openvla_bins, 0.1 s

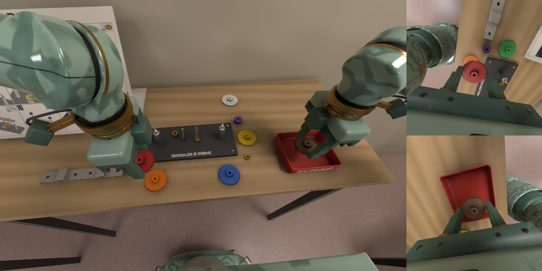R 258 20 405, 0 58 82, 9 81 -58, 52. L -129 49 334, 0 57 82, -10 -82 56, 52. Base. Camera 402, 0 -57 -82

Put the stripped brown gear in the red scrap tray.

128 128 129 128 128 128 99 128 128 128 128 128 128 99 128 128 128
